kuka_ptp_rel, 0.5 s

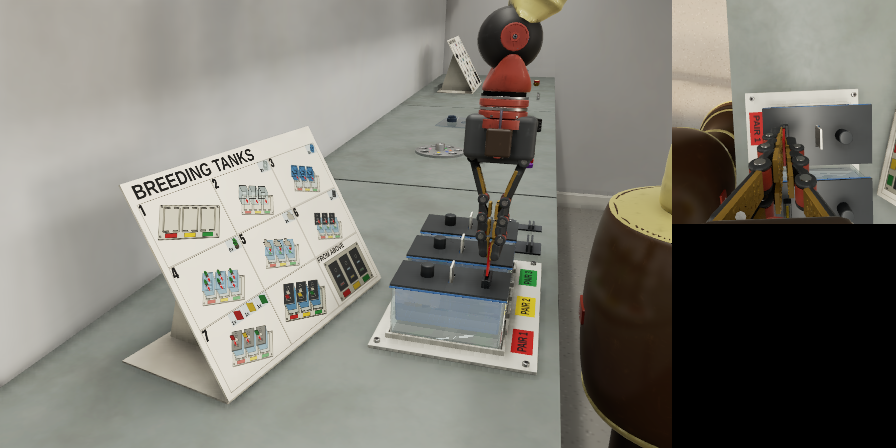R joints -23 -11 37 122 15 28 -79, 350 176 151, 0 13 -99, 100 -1 0, 2. Torso joints 277. Base. Camera 315 1013 479, 28 -90 -34, -95 -30 -1

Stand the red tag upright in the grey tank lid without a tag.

PTP_REL {A1 -1.30, A2 1.08, A3 -0.19, A4 -0.12, A5 -3.03, A6 -0.68, A7 3.89}
GRIP(0.0)
